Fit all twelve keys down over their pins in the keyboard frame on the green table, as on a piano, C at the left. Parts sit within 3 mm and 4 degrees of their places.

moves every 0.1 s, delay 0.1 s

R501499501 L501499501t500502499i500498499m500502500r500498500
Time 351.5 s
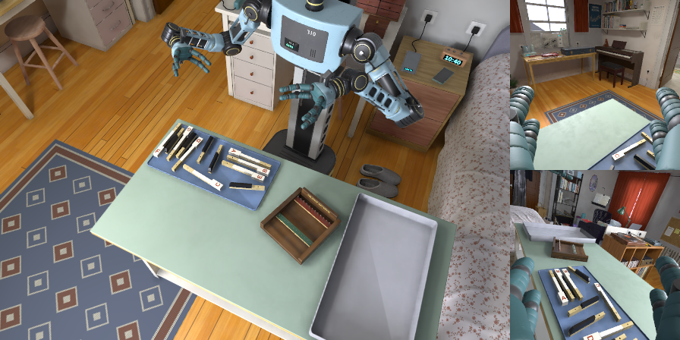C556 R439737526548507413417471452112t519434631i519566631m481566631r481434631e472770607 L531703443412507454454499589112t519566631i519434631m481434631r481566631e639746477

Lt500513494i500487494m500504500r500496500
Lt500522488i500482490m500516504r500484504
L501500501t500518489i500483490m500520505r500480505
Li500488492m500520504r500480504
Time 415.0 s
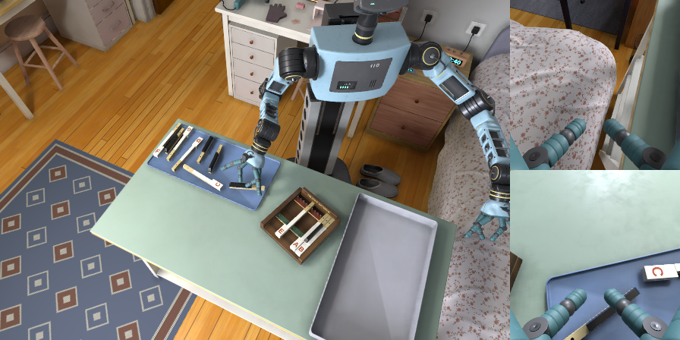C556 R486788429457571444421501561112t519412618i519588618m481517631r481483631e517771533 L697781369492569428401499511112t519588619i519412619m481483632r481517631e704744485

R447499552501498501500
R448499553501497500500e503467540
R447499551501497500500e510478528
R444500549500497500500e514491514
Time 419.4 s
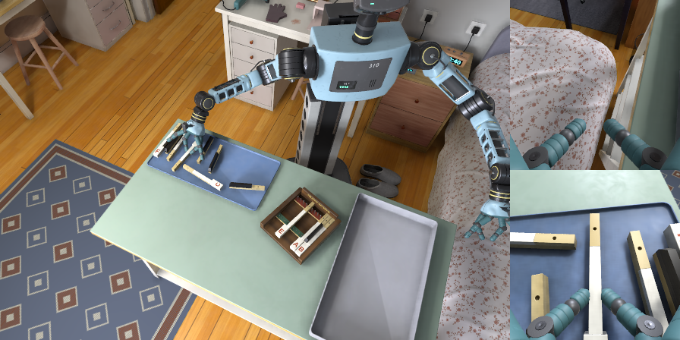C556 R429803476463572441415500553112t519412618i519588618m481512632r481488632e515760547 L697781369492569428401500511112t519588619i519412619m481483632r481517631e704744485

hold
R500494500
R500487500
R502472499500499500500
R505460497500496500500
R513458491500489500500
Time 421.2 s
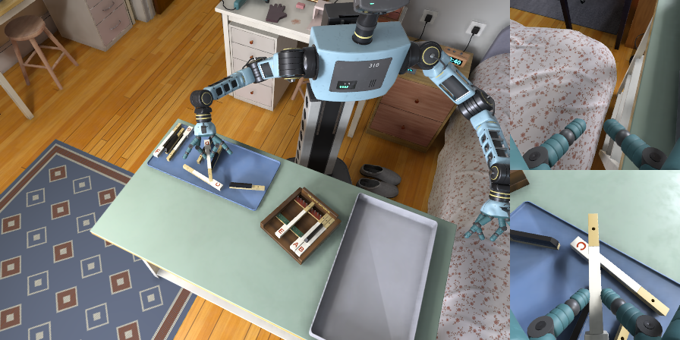C556 R456786455511572432401500483112t519412618i519588618m481512632r481488632e504756545 L697781369492569428401500511112t519588619i519412619m481483632r481517631e703744485

R530500478500475500500
R530499478500475500500
R530499478500475500500
R530499478500475499500
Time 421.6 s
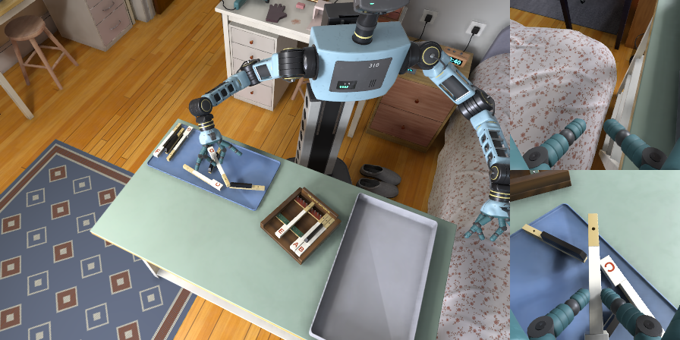C556 R466786448530572438410499457112t519412618i519588618m481512632r481488632e498756541 L697781369492569428401500511112t519588619i519412619m481483632r481517631e703744485

R530499478500475499500
R530499478500475499500
R530499478500475500500
R530499478499475500500
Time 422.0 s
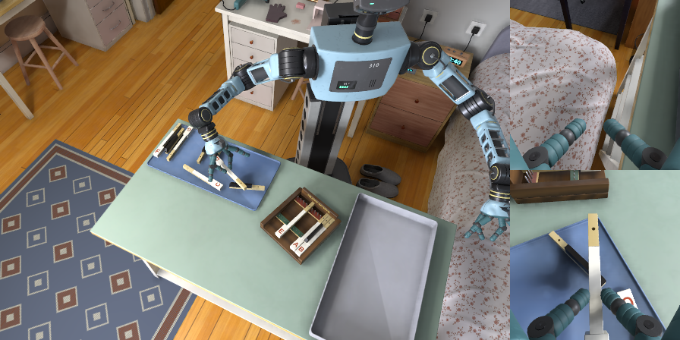C556 R476786441546572448426500433112t519412618i519588618m481512632r481488632e491755534 L697781369492569428401500511112t519588619i519412619m481483632r481517631e704744485

R530500478500475500500
R530499478500475500500
R529499478500475500500
R529499478500475500500
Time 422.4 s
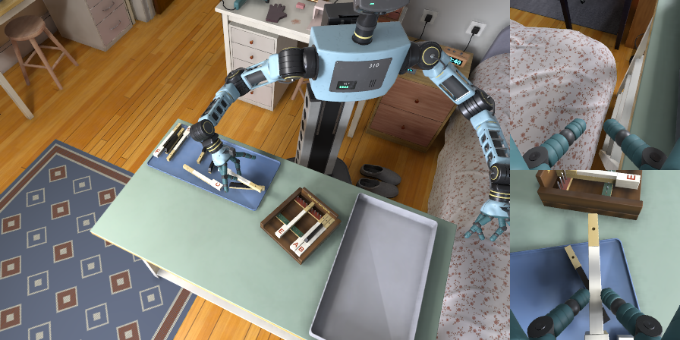C556 R487786433559572464448500415112t519412618i519588618m481512632r481488632e484754524 L697781369492569428401500511112t519588619i519412619m481483632r481517631e704744485

R530499477499476500500e478485461
R530499478499476500500e479482459
R530499478499476500500
R529499478500475500500
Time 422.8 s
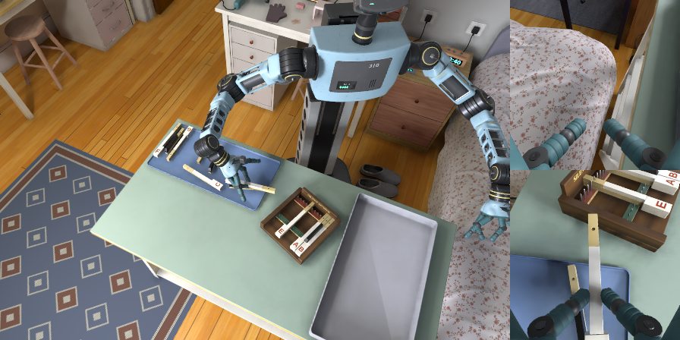C556 R497786426567572481473500404112t519412618i519588618m481512632r481488632e477750511 L697781369492569428401500511112t519588619i519412619m481483632r481517631e704744485

R529499478500475500500
R528499478500476500500
R528499478499476500500
R529498478499476500500
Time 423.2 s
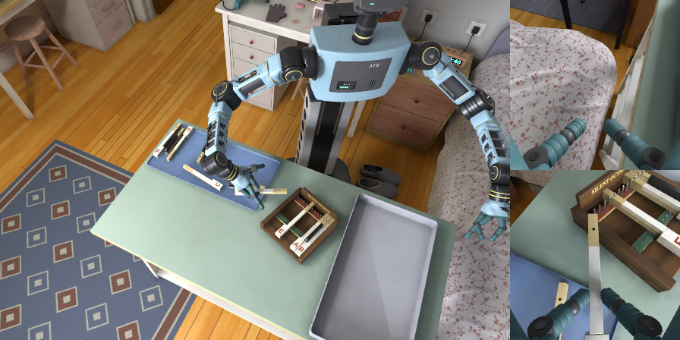C556 R507787419570572501502501400112t519412618i519588618m481512632r481488632e474746495 L697781369492569428401500511112t519588619i519412619m481483632r481517631e704744485

R529498478499476500500
R530498478499476500500
R530499478499475500500e527501446
R531499477499475500500e527493446
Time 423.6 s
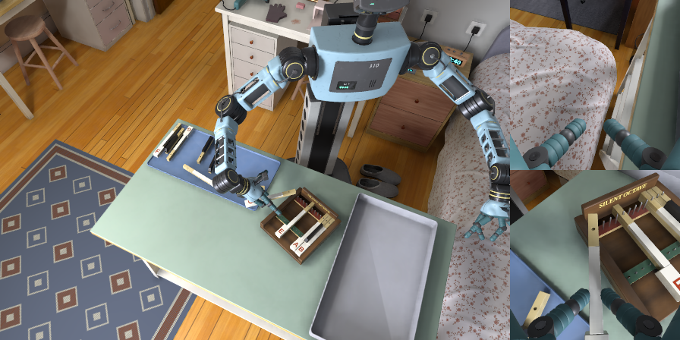C556 R516786412567572520529500404112t519412618i519588618m481512632r481488632e479747478 L697781369492569428401500511112t519588619i519412619m481483632r481517631e704744485

R530499478499475500500e528487447
R528500479499477500500e530485451
R526501482499479501500e532486456
R523504486499483501500e529487464
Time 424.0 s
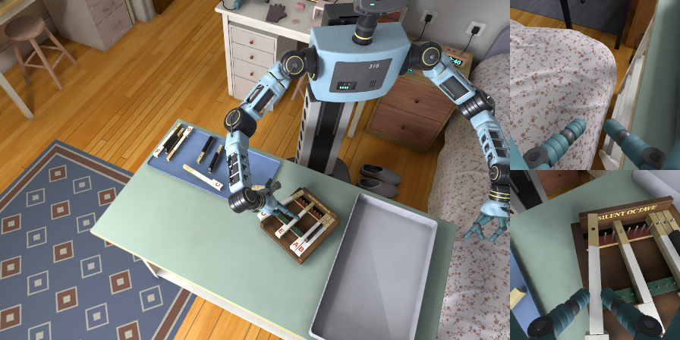C556 R525787405559571538554500416112t519412618i519588618m481512632r481488632e489745461 L697781369492569428401500511112t519588619i519412619m481483632r481517631e704744486

R519506490499486501500e526489472
R514508495499491500500e518493481
R509508498499494500500
R505506501
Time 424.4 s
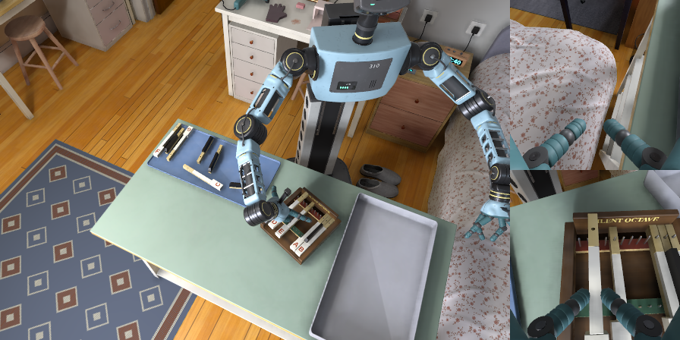C556 R532789401551572548568500427112t519412618i519588618m481512632r481488632e497741452 L697781369492569428401500511112t519588619i519412619m481483632r481517631e704744486

hold
hold
R500500501
hold
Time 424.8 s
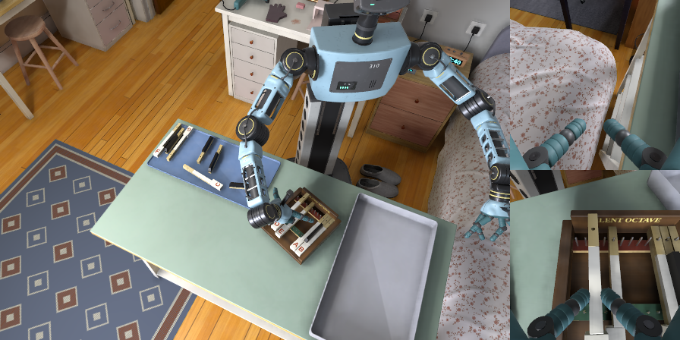C556 R533790401550572548570499429112t519412618i519588618m481512632r481488632e498741451 L697781369492569428401500511112t519588619i519412619m481483632r481517631e704744486

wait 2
R501499502500502501500
R501500503499503502500
R502500503498503503500
R501500503497502503500
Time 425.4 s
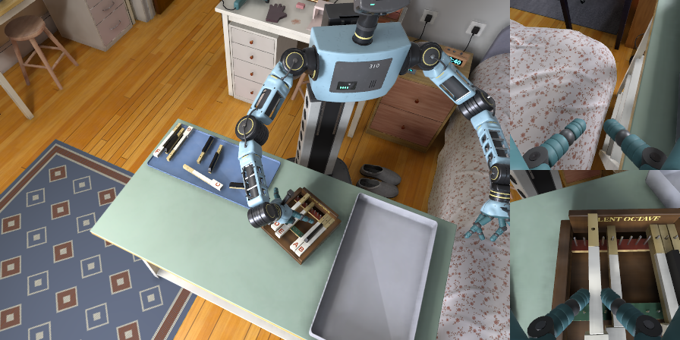C556 R534791401550573547569500427112t519412618i519588618m481512632r481488632e498741451 L697781369492569428401500511112t519588619i519412619m481483632r481517631e704744486

R501501502
R500503502498500502500
R500504501
R500505501
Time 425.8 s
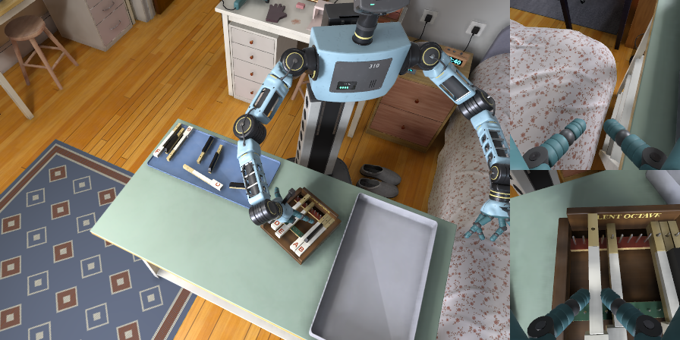C556 R534791402548575545568500427112t519412618i519588618m481512632r481488632e496742453 L697781369492569428401500511112t519588619i519412619m481483632r481517631e704744486

R500506501
R500507502
R499508501501501499500
R499507501502500498500
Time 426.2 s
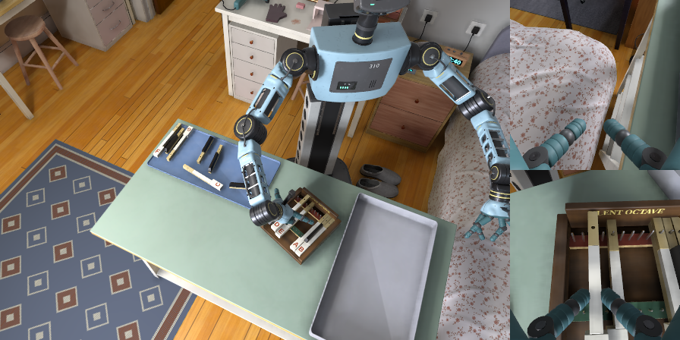C556 R534794402548576545568500427112t519412618i519588618m481512632r481488632e497742453 L697781369492569428401500511112t519588619i519412619m481483632r481517631e704744486

R499505501
R500502501501500499500
hold
hold
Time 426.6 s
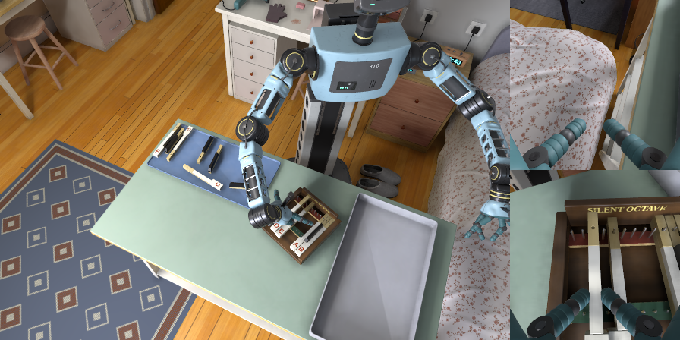C556 R534795401549574546568500427112t519412618i519588618m481512632r481488632e498743452 L697781369492569428401500511112t519588619i519412619m481483632r481517631e704744486

hold
Rm500505500r500492500
Rm500508500r500490499
Rm500510500
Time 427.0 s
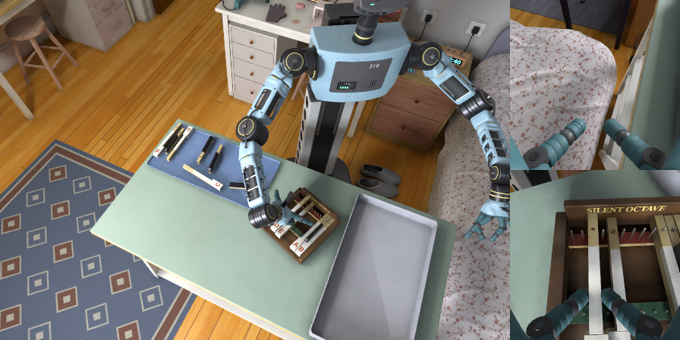C556 R534795401549574546568500427112t519412618i519588618m481514632r481485632e498743452 L697781369492569428401500511112t519588619i519412619m481483632r481517631e704744486

Rm500505500r500495500
Rm500499499r500501500
Rm500496499r500504500
Rr500504500
Rm500498499
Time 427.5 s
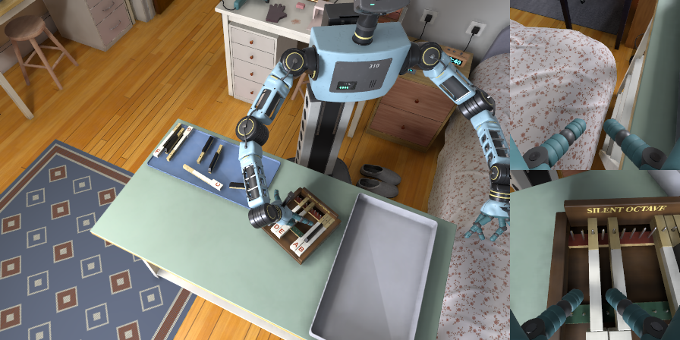C556 R534795401549574546568500427112t519412618i519588618m481518632r481481631e498743452 L697781369492569428401500511112t519588619i519412619m481483632r481517631e704744486

hold
hold
R498494503500501500500m500501500
R494489504500502500500
R484483510500507500500
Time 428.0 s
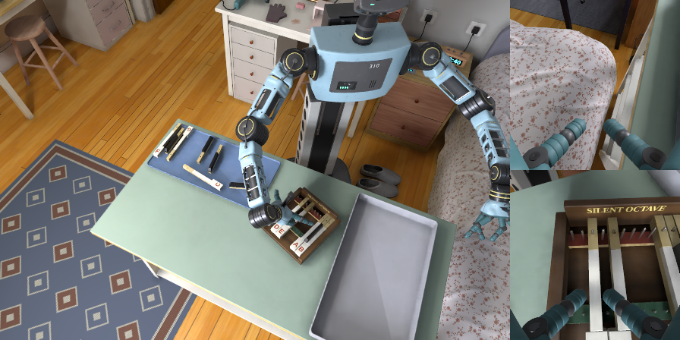C556 R534795401549574546568500426112t519412618i519588618m481516631r481483631e498743452 L697781369492569428401500511112t519588619i519412619m481483632r481517631e704744486

R472480516500513499500
R460482523500519499500
R452487527500522499500
R448493529500524499500
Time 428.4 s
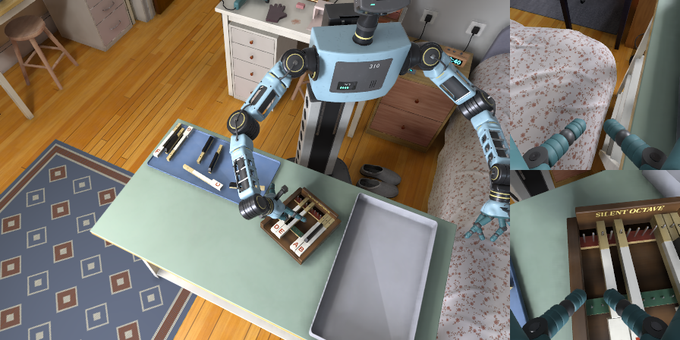C556 R527790405555574539559500419112t519412618i519588618m481517631r481483631e488742460 L697781369492569428401499511112t519588619i519412619m481483632r481517631e704744486

R447496530500524499500
R447498530501524499500e463467550
R447499530501524499500e467455546
R448499529501525499500e473445539
